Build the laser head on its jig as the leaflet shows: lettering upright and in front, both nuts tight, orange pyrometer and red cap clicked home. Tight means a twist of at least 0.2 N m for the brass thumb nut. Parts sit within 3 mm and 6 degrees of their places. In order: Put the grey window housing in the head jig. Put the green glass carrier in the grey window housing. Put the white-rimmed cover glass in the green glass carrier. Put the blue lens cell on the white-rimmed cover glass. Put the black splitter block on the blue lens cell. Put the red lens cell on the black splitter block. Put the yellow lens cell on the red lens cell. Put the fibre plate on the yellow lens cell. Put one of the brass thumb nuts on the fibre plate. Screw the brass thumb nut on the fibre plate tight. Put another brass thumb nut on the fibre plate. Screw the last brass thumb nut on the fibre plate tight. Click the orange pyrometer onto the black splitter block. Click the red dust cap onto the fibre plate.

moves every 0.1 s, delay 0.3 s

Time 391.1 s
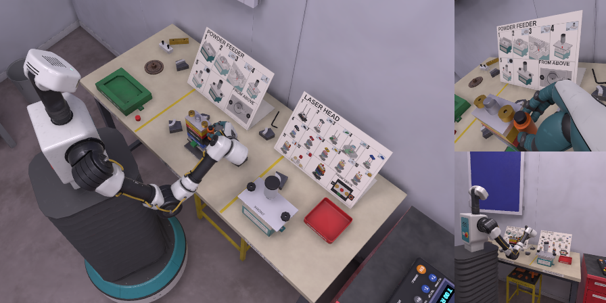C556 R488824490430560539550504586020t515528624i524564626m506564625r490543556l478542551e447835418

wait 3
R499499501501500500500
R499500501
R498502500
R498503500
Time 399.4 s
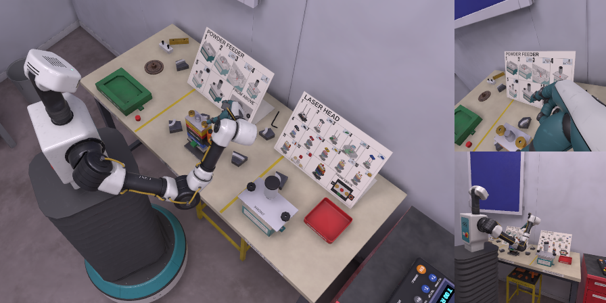C556 R494788486430559539550503586066t515492624i517603625m506544582r490540566l479539560e466816418

Rm500500498
hold
B498504500
B495510500
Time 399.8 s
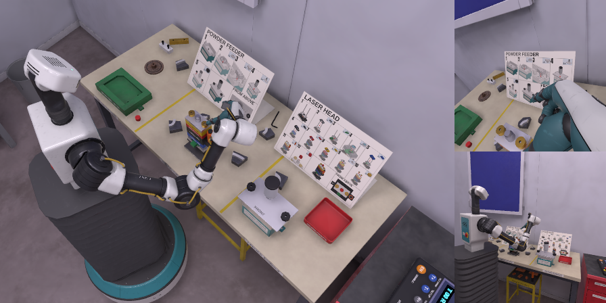C556 R494788486430559539550503586069t515488623i515601625m506544575r490540566l479539560e466816418

B492516500
B488522500
B485528500
B482533500
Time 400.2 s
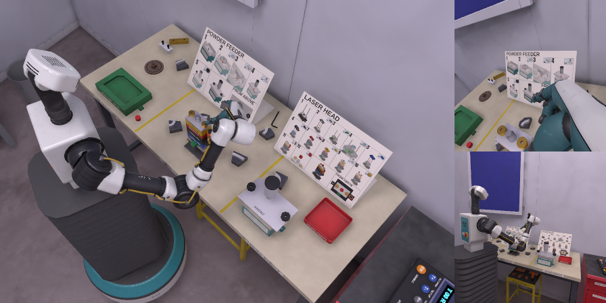C556 R493788487429559539550503586069t515488623i515601625m506543574r490540566l479539560e464816420

B480537500
B478542501
B476545501
B475547500
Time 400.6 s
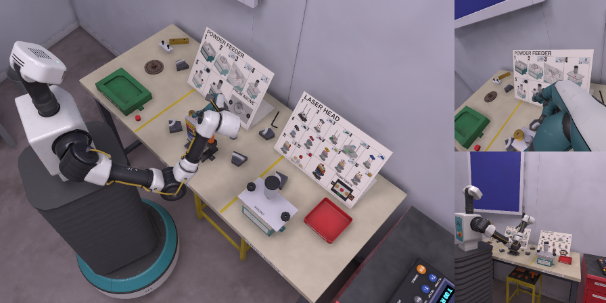C556 R477788497430559539550503586069t515488623i515601625m506543574r490540566l479539560e449816430

B474550500
B473552500
B472552500
B473551501
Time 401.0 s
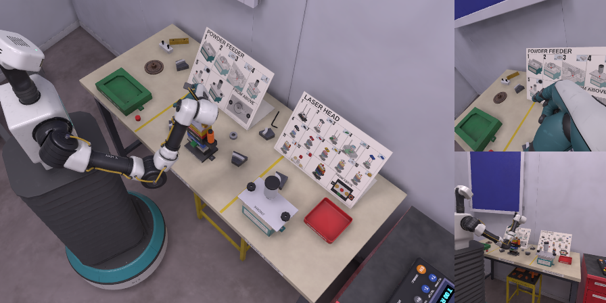C556 R458788510429559539550503586069t515488623i515601625m506543574r490540566l479539560e429816443

B473549501
B474548500
B476546500
B478542500
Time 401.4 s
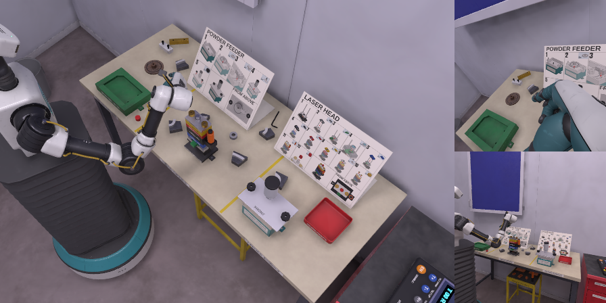C556 R438788523430559539550503587069t515488623i515601625m506543574r490540566l479539560e413816453

B480538500
B482534500
B485529500
B488523500
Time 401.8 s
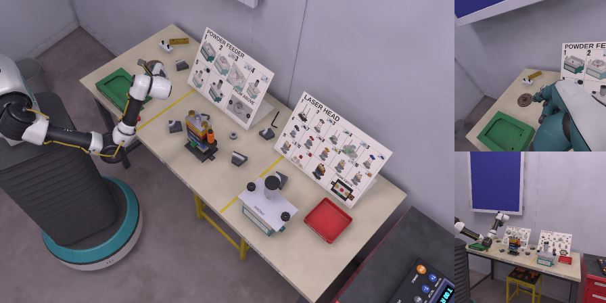C556 R418788536430559539550503587069t515488623i515601625m506543574r490540566l479539560e390816468

B491517500
B494511500
hold
hold
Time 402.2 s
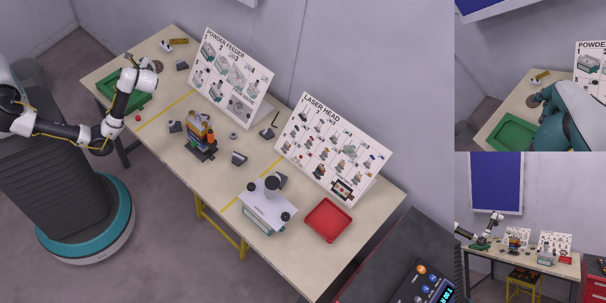C556 R408788542430559539550503586069t515488623i515601625m506543574r490540566l479539560e382816473

hold
hold
hold
hold
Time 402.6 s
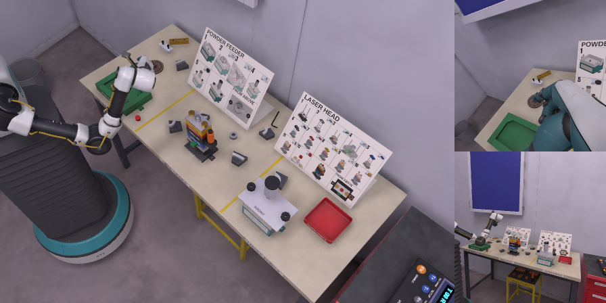C556 R407788542429559539550503586069t515488623i515601625m506543574r490540566l479539560e379816475

hold
hold
hold
R500511497500502499500t500510501i500490500
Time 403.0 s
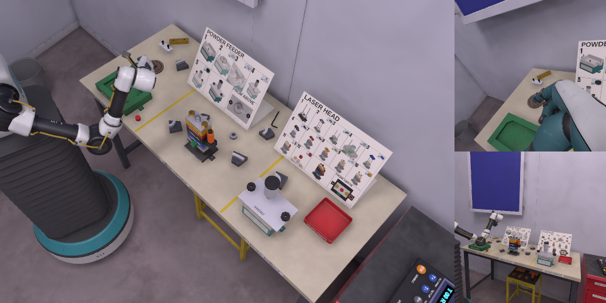C556 R407788543429559539550503587069t515488623i515601625m506543574r490540566l479539560e379816475

R500525495499504499500t500511501i500489500
R498540495499505499500t500514501
R495547496499505498500t500512500i500490499
R493552496499505498500t500513500i500488500
